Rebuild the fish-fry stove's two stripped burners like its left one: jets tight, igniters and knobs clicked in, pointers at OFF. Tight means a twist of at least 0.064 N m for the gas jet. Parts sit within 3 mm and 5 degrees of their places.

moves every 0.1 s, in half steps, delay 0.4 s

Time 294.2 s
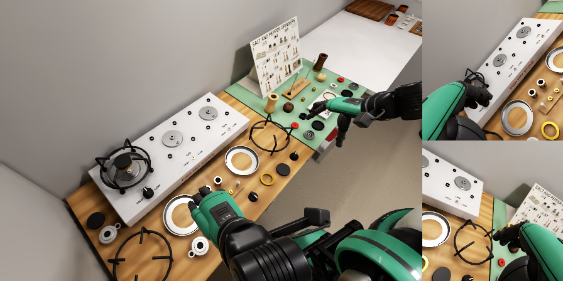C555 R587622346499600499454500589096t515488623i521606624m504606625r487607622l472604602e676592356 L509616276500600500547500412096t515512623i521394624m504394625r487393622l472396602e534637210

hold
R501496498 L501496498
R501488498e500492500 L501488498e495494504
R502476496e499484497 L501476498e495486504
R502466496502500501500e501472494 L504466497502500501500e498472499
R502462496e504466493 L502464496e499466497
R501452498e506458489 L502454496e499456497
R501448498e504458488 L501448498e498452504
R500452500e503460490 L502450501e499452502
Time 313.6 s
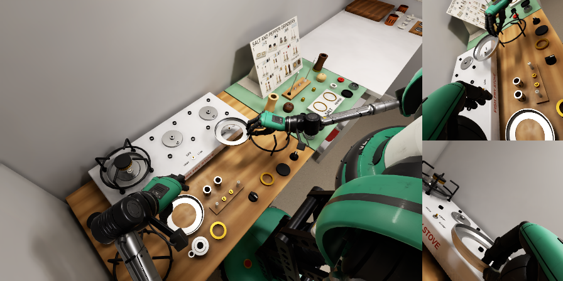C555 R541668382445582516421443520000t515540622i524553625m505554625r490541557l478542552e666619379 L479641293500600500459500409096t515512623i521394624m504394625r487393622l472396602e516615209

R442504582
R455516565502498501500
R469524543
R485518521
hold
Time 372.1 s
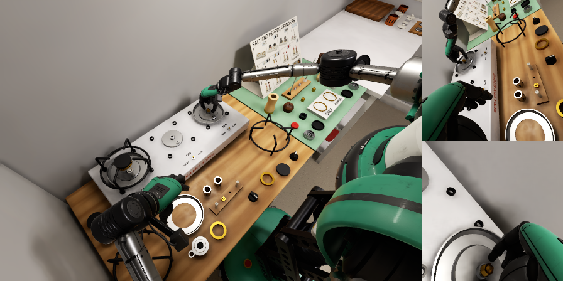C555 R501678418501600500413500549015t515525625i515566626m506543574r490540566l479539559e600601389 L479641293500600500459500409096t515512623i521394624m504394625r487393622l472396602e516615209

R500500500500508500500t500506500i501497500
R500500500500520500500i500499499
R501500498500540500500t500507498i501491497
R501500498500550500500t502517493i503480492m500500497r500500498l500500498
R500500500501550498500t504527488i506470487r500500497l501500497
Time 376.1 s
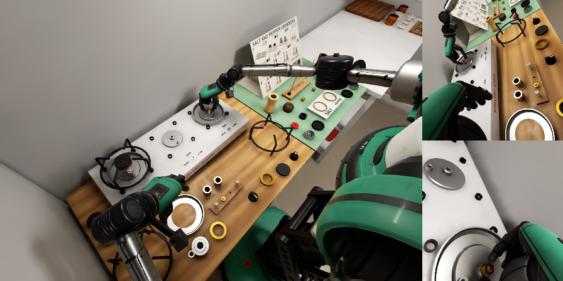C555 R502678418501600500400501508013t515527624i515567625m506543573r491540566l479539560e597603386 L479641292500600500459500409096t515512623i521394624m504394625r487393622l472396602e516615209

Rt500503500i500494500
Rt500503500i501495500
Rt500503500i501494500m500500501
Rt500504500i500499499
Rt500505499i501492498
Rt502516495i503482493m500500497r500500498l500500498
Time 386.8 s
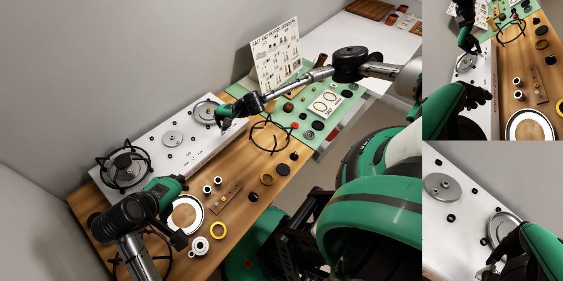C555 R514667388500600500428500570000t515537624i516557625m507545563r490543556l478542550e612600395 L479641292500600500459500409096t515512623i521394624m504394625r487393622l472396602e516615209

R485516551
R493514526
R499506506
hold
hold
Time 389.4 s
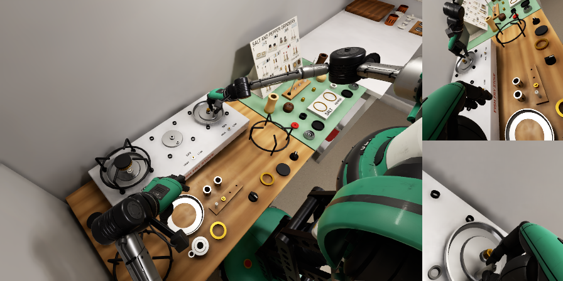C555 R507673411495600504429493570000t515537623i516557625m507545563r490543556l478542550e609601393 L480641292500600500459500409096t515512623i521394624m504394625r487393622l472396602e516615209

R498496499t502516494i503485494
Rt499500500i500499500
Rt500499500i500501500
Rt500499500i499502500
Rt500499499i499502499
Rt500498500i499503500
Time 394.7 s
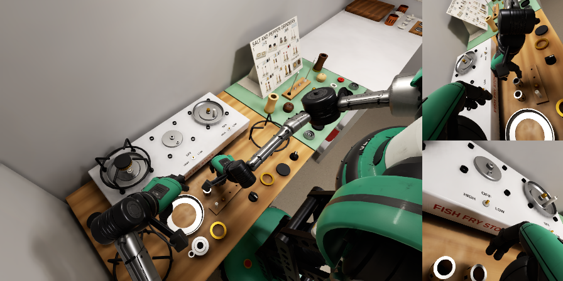C555 R511685336500600500458500591041t515519624i524574625m506575625r490540566l479539560e588618364 L479641292500600500459500409096t515512623i521394624m504394625r487393622l472396602e516615209

R502532501
R502540501
R500538500e510522480
R501532498e513526480
R501522498e511518483
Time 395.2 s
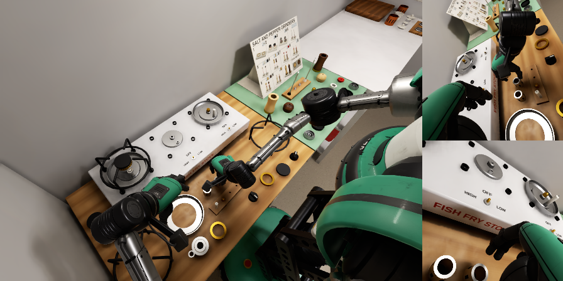C555 R511688336500600500458500591041t515519624i524575625m506575625r490540566l479539560e588619363 L479641292500600500459500409096t515512623i521394624m504394625r487393622l472396602e516615209

R500512500
hold
hold
hold
Rt500504500i500498500m500497500
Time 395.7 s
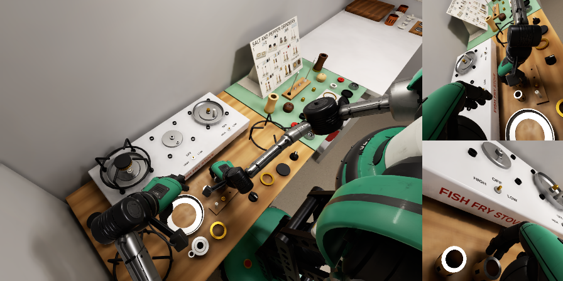C555 R512696336500600500458500591041t515519624i524575625m506575625r490540566l479539560e591624359 L479641292500600500459500409096t515512623i521394624m504394625r487393622l472396602e516615209

Rt500506500i500495500m500495500
Rt500506500
Rt500505500i500495500m500495500
Rt500504500i500495500m500495500
Rt500504500i500495500m500495500
Rt500499500i500495500m500495500
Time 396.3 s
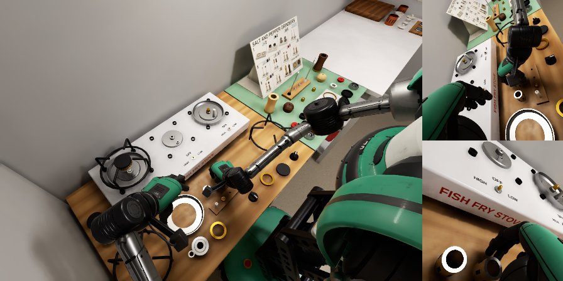C555 R512696336500600500458500591033t515524624i524571625m506571625r490540566l479539560e591624359 L479641292500600500459500409096t515512623i521394624m504394625r487393622l472396602e516615209

Rt500503499i500499499m500498499
Rt501511497i499496499m500496498r500501498l500500498
Rt502521494i499494498m499494497r500500497
Rt502521494i499492498m499492497l501500497
Ri499491497m499491496r500500497
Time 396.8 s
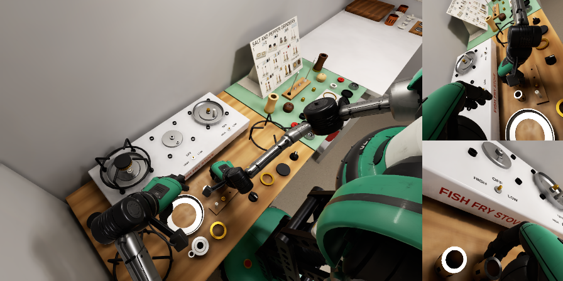C555 R512696336500600500458500591027t515525625i524566626m506566626r490540566l479539560e591624359 L479641292500600500459500409096t515512623i521394624m504394625r487393622l472396602e516615209

Rr500500497l501501498
Rl500500498
Rm500491497r500500497l500500498
hold
R500494500r499500497l500501498
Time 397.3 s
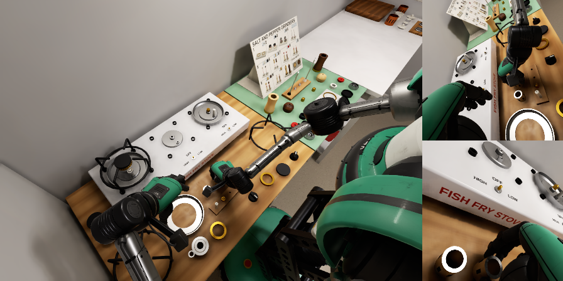C555 R512696336500600500458500591023t515528624i524566625m505566625r491540562l479540556e591624359 L479641292500600500459500409096t515512623i521394624m504394625r487393622l472396602e516615209

R500474504
R498450512499496502500
R495436536500486500500t501519494r500501499l500501498
R491432561500476500500
R490440580500470500500e526460576
R489452591500468500500r500501499e531456575
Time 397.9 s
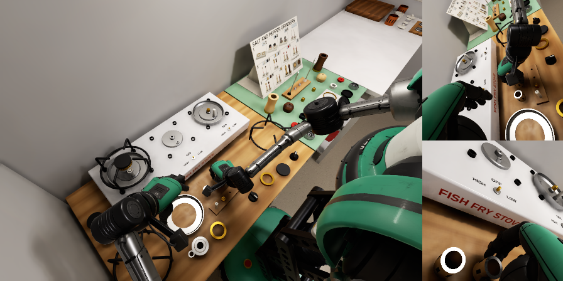C555 R512694337500600500458500591023t515528624i524566625m505566625r490540558l479541553e591623360 L479641292500600500459500409096t515512623i521394624m504394625r487393622l472396602e516615209

R487460595500466500500e535458568
R487460595500464500500e537458560
R487462595500464500500i499491498r500502499e538458553
R487462595500466500500e535458545
R487464595500466500500e530460538
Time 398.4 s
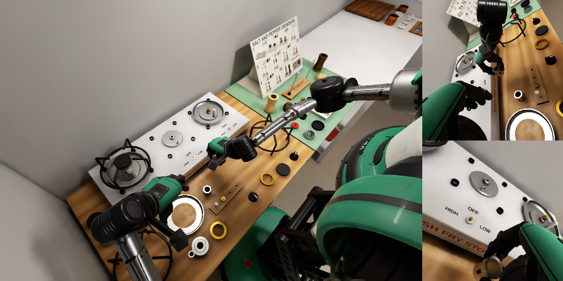C555 R509678354499600500439500579023t515528624i524566625m505566625r490541557l478541551e597615377 L479641293500600500459500409096t515512623i521394624m504394625r487393622l472396602e516615209

R487462595500466500500e526460533
R487462595500464500500e519460528
R487462595500464500500
R487462595500464500500
R489472596500466500500
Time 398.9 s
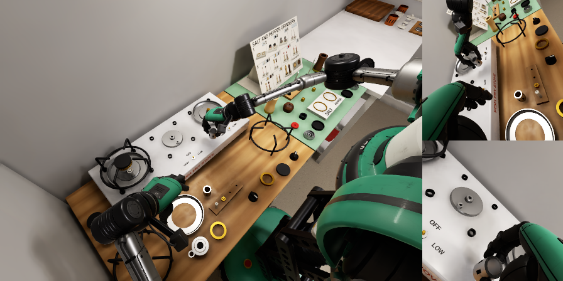C555 R505667382500600500414500552023t515528624i524566625m505566625r490543556l478542551e608601393 L479641293500600500459500409096t515512623i521394624m504394625r487393622l472396602e516615209

R489498591500466500500t502518495i498490497m501491497
R490526580500470500500
R492544550502480501500
R497550519502490501500
R501532503
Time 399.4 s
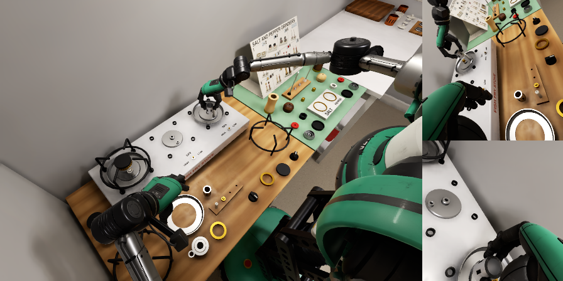C555 R502659409501600500402500521023t515528624i524566625m505566625r490543556l478542551e607594395 L479641293500600500459500409096t515512623i521394624m504394625r487393622l472396602e516615209

R501510498
hold
hold
R503506499499500502500
R504512500500500504500
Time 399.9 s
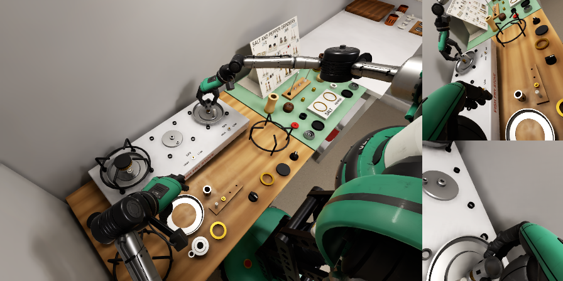C555 R501669418501600501400501509023t515528624i524565625m507566625r490543556l478542551e601599391 L479641293500600500459500409096t515512623i521394624m504394625r487393622l472396602e516615209

R503518499500500504500
R501522498
R501524498
R502522501
R500520500
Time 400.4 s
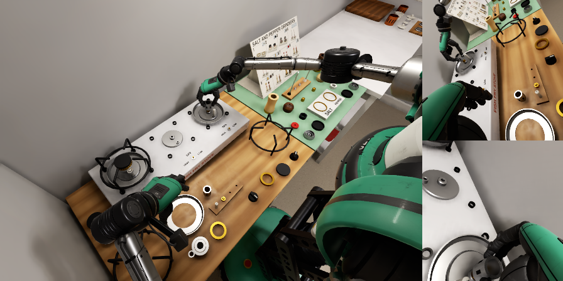C555 R502671418499600501400499509023t515528624i524565625m507566625r490543556l478542551e602600390 L479641293500600500459500409096t515512623i521394624m504394625r487393622l472396602e516615209

R500516500t503519495
hold
hold
Rt503514496i498493498m499493498
Rt501505499i499497499m500498499
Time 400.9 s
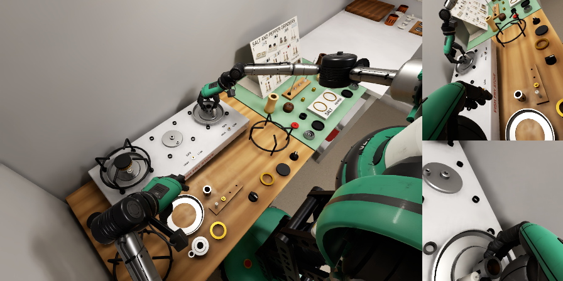C555 R502677418499600500400498509023t514528624i524565625m507566625r490543556l478542551e600603388 L479641293500600500459500409096t515512623i521394624m504394625r487393622l472396602e516615209

Rt500499500i500501500m500501500
Rt500499500
Rt500498500i500502500m500502500
Rt500498500i500502500m500502500
Rt500494500i500506500m500506500r500499501l500499501
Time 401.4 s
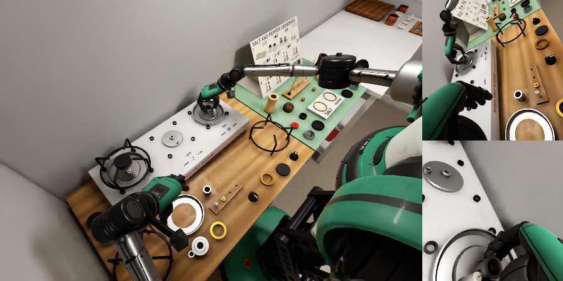C555 R502678418498600501400498509025t515527624i524566625m506567625r490543556l478542551e600603388 L479641292500600500459500409096t515512623i521394624m504394625r487393622l472396602e516615209

Rt500493500i500507500m500507500r500499502l500499504
Ri500505500m500505500r500498506l500499503
Rr500499504l501499506
R500496500t501505500i500497500m500497500r500499508l501499506
R501474498i500495500m500495500
R499450493m500495500e518472523
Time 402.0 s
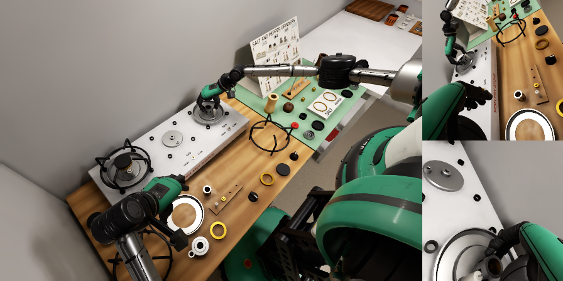C555 R502678418498600501400498509039t515521624i524574625m506575625r490542557l478541553e600603388 L479641293500600500459500409096t515512623i521394624m504394625r487393622l472396602e516615209

R499432470501502503500t500503500i500496500m500495500
R501432442501502507500t500504499m500498499l500500499
R501462415503504513500t500501500m500498500l500499500
R500492399503504515500t500504499i499498499m500497499l500500499
R501514390502504514500t501511498i499494499m500494499r500500497l500500498
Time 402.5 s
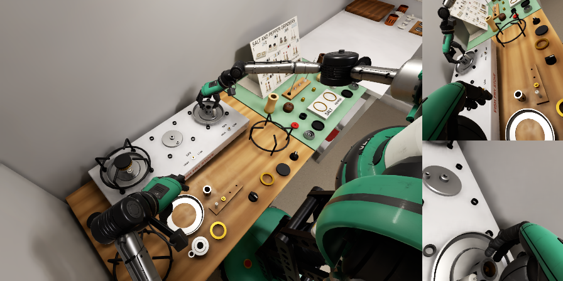C555 R501670416498600501400498509031t515524624i524570625m506571625r490541566l479539560e605598393 L479641293500600500459500409096t515512623i521394624m504394625r487393622l472396602e516615209

R499520389502504514500t500501500i500499500m500499500r499500500l501500500
R498522391502504514500t499496501i500501501m500502501l500500501
R500522392503504515500r500500502
R500520392502504517500
R500520392502504517500t500499500i500501500
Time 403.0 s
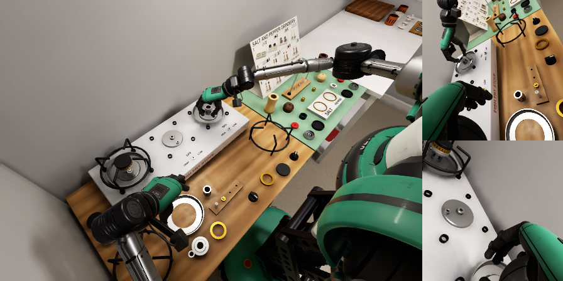C555 R501664392485599504402485512018t516532623i523565624m506565624r490541565l479539558e613602394 L479641292500600500459500409096t515512623i521394624m504394625r487393622l472396602e516615209

R499522394502504517500
R499522394503504515500
R500522392503504515500e493556440
R500522392502504517500e493552436
R500522392502504517500e492550428
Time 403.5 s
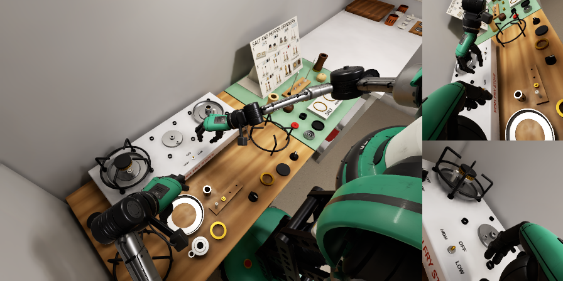C555 R500670362471595507406470516027t515526624i523567625m506568625r490541566l478539560e615619384 L479641293500600500459500409096t515512623i521394624m504394625r487393622l472396602e516615209

R500522394503506515500e492546424
R501522393503504515500e488540422
R500522392502504517500e488534419
R499526394502504517500e486526418
R500530401503504515500e483518419
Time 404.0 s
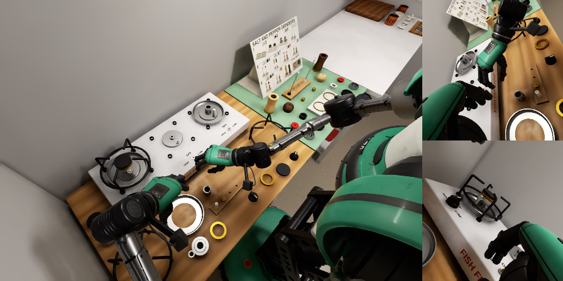C555 R499676333458590511412457519027t515526624i523568625m506568625r490541566l478539560e613633365 L479641293500600500459500409096t515512623i521394624m504394625r487393622l472396602e516615209

R501536424501502512500
R500538448500500509500
R500526473
hold
hold
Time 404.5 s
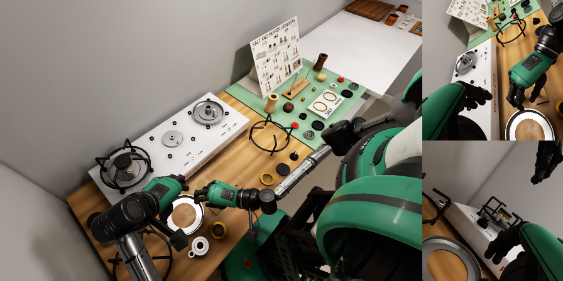C555 R498683305446583515419444521027t515526624i523568625m506568625r490541566l478539560e609640344 L479641292500600500459500409096t515512623i521394624m504394625r487393622l472396602e516615209

hold
hold
R502516501t500502500i500497500m500497500
R504534502500502500500t500504500i500495500m500495500
R504540502t500504500i500495500m500495500
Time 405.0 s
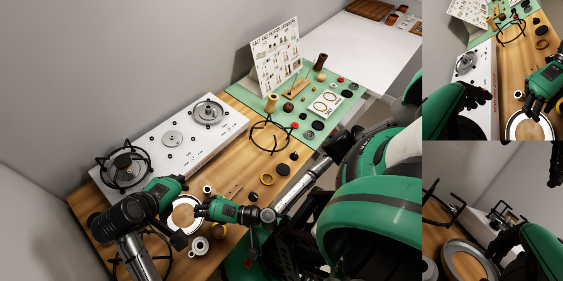C555 R498688300444582515421442521027t515526624i523568625m506568625r490541566l478539560e608640341 L479641293500600500459500409096t515512623i521394624m504394625r487393622l472396602e516615209

R502538501t500504500i500495500m500495500
R502532501t500504500
R500524500t501508498i500495499m500496498r500500499l501500499
R500512500t500501500i500499500m500499500l501500500
R502504501t500499501
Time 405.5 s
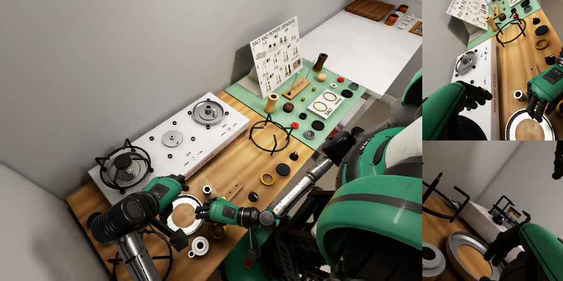C555 R499695300444582515421442521019t515530624i523563625m506563625r490541566l478539560e607640338 L479641292500600500459500409096t515512623i521394624m504394625r487393622l472396602e516615209

Rm500501501
Ri500501500
Rt499499501i500497500m500497500
Rt499503501i500495500m500495500
R499502502m500495500
Rt499504500i500494500m500495500
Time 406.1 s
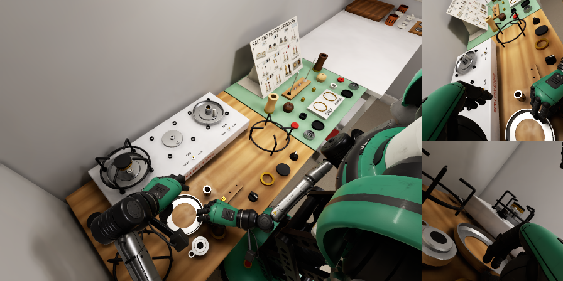C555 R499699300444582515421442521010t516536624i523560625m506561625r490541566l479539560e607640337 L479641292500600500459500409096t515512623i521394624m504394625r487393622l472396602e516615209

Rt500499500i500494500m500494500
Rt500505498i500497499m500497499
Rt501515494i498494496m499494496r500500498l500500498
Rt502524490i497491495m499491494r500500497
R500496500t503524490i497489495m499490494l500500497
R501474498t503521491r500500497l501500497
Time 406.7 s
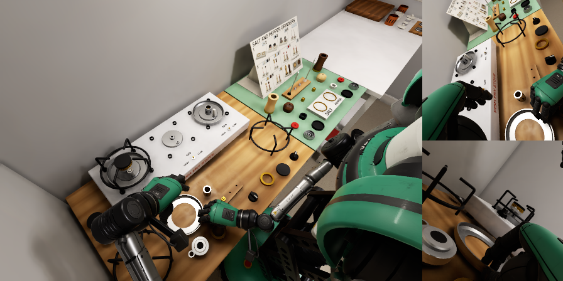C555 R499699300445582515421443521001t515538625i524554627m507554626r490541566l479539560e606640337 L479641292500600500459500409096t515512623i521394624m504394625r487393622l472396602e516615209

R500450500i498488495m499489494r500500497e507500522
R500426500l501501498e509500530
R500408504r500500497l500500498e511500531
R504402522e517500538
R511406544503502499500r500501497l500500498e518496548
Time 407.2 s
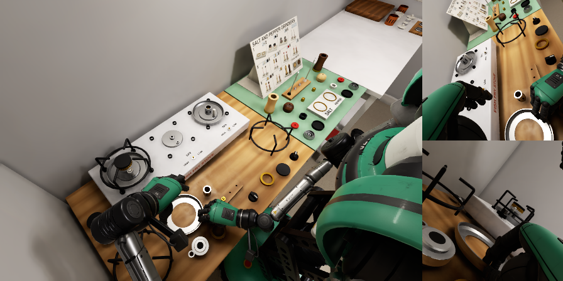C555 R499697300445582515421443521000t515542623i523555625m507555625r490540563l479539557e607640337 L479641292500600500459500409096t515512623i521394624m504394625r487393622l472396602e516615209

R516428569503504499500e524494558
R519450591504506500500e530490563
R517470601505508498500m497488493r499501498l500501499e533488562
R511480605505508498500e529484558
R499484607503510499500e520484549
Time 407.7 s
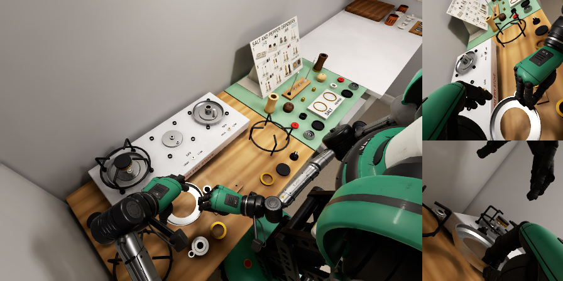C555 R500672307445582516421443522000t515542623i524555625m508555626r491541558l479540553e612639351 L479641292500600500459500409096t515512623i521394624m504394625r487393622l472396602e516615209

R483484606502514501500t504519492r500501499l500501499e508482538
R467484600502516501500e489482526
R453484595501518503500e474484516
R440486586498518504500e458486503
R429488580498520504500e446484492
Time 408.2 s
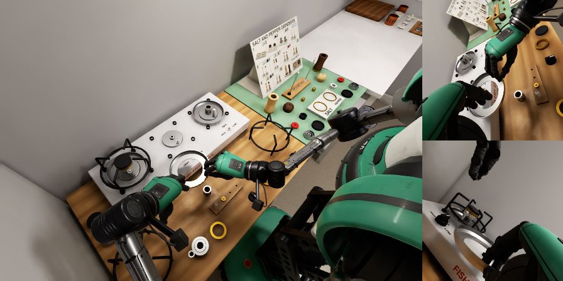C555 R503665336448582523422443526000t515542623i524555625m505555625r490542556l478541552e619635365 L479641293500600500459500409096t515512623i521394624m504394625r487393622l472396602e516615209

R426502574498520504500e438484481
R430518565497518505500e439484475
R452538545498514504500e455490474
R476546524499508502500
R492532507
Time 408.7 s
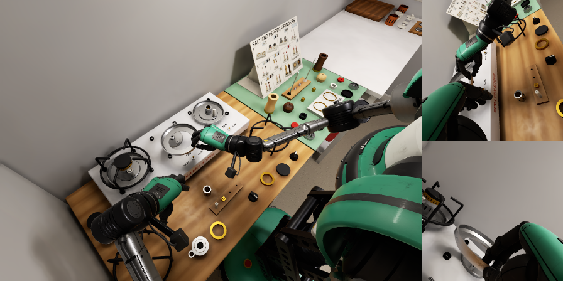C555 R490662359452582531427443538000t515542623i524555625m505555625r490542556l478542551e610631367 L479641293500600500459500409096t515512623i521394624m504394625r487393622l472396602e516615209

hold
hold
hold
R496500503494500490500
R493504505486500479500
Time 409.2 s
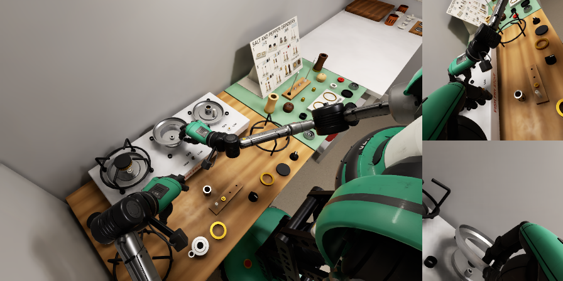C555 R479671370454582534433443547000t515542623i524555625m505555625r490542556l478542551e599629361 L479641293500600500459500409096t515512623i521394624m504394625r487393622l472396602e516615209

R492510503485500481500t503519492i497487494
R496514500490500488500
R501512498497500494500
R506508497
R506504497
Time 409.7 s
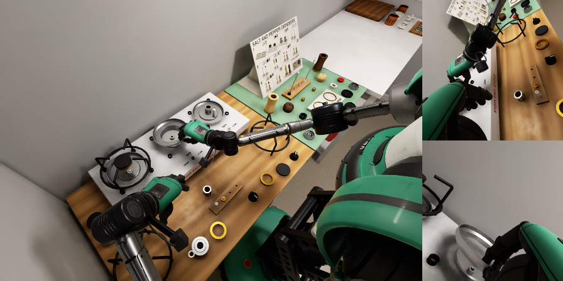C555 R478673370462588528428453550000t515542623i524555625m505555625r490542556l478542551e596627361 L479641293500600500459500409096t515512623i521394624m504394625r487393622l472396602e516615209

hold
hold
hold
hold
R504506497505500507500
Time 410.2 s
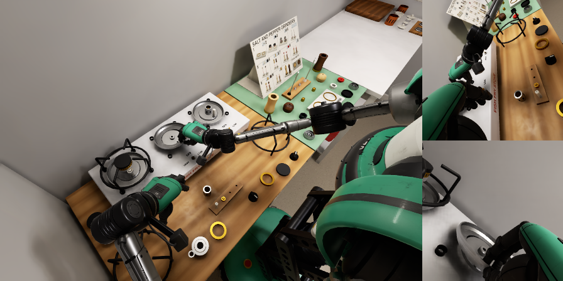C555 R479676370466590525426457552000t515542623i523555625m505555625r490542556l478542551e596627360 L479641293500600500459500409096t515512623i521394624m504394625r487393622l472396602e516615209

R505516496510500512500
R505522496510500512500
R505522494510500512500
R505520496509500514500t502518492m501488493
R504518497507500513500
hold
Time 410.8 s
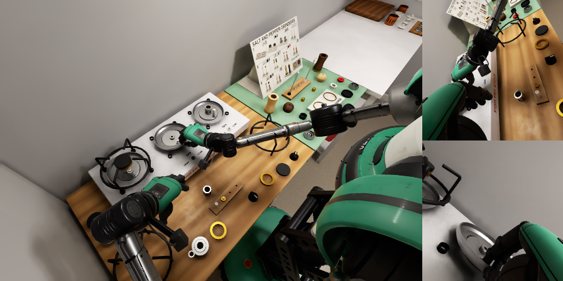C555 R479678369461587529428452550000t515542623i523555625m505555625r490542556l478542551e597629359 L479641293500600500459500409096t515512623i521394624m504394625r487393622l472396602e516615209

R501502498
R500498500502500501500m497490494
hold
hold
R502498501500500500500t502514495i498490496m500491495
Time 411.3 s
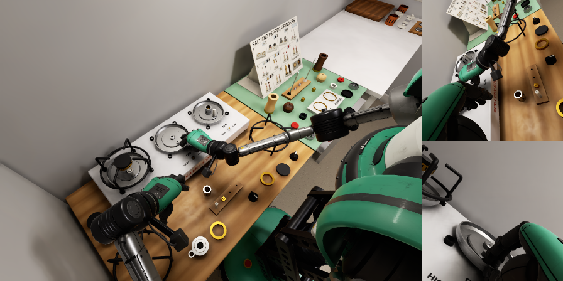C555 R480683368454582534432443547000t515542623i523555625m508554625r490542556l478542551e598631356 L479641293500600500459500409096t515512623i521394624m504394625r487393622l472396602e516615209

Rt501505499i500497499m501497499
Rt500499500i500501500m501500500
Rt500499500i500501500m500501500
Rt500498499i500502499m500502499
Ri500502499m500502499
